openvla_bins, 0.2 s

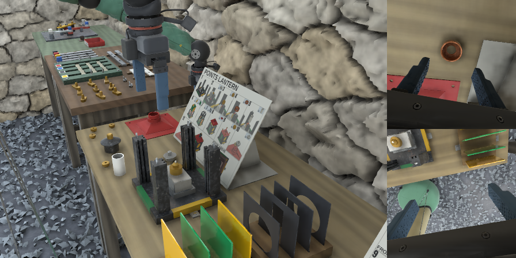R -85 -71 734, 3 90 43, 46 37 -81, 110. L 30 -118 1536, 4 90 43, 34 39 -85, 68. Camera 660, -4 -90 -43

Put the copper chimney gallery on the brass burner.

128 128 128 128 128 128 255 129 143 135 128 128 128 157
